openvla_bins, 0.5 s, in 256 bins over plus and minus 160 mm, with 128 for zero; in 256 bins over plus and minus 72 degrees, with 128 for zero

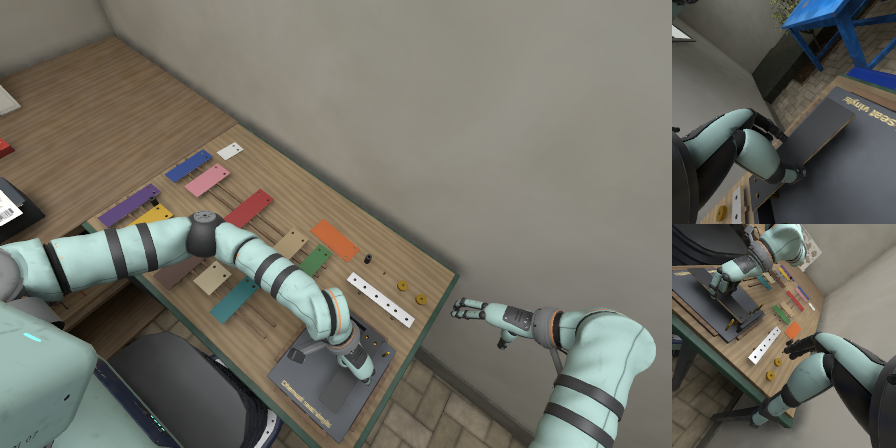R 277 202 589, -11 51 85, -78 -57 24, 81, tips 13 -10 103, 18 89 104, 3 90 105. L 35 301 630, -9 51 86, -79 -56 25, 25, tips 14 -13 105, 13 -64 105, 5 -37 53. Base. Camera 1599, 11 -51 -85

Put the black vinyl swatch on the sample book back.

128 128 128 128 128 128 255 128 128 128 128 128 128 128 128 128 127 131 132 128 128 128 31 128 128 128 128 128 128 128 128 128 128 128 128
